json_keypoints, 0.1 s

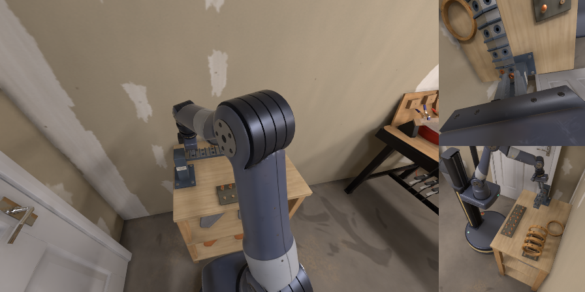R 548 170 207, 22 0 -98, -98 -3 -22, 13. Base. Head -10 43. Camera 23 140 711, 72 -12 -68, -17 -99 0
{"arm": {"points": [521.4, 170.1, 324.3, 563.8, 170.8, 210.9, 531.9, 169.9, 203.7]}, "base": [0.0, 0.0, 0.000], "head": [-0.169, 0.749]}

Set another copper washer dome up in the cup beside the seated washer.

{"arm": {"points": [525.1, 171.1, 314.5, 561.5, 171.9, 199.7, 542.0, 171.4, 195.3]}, "base": [0.2, 0.2, -0.001]}
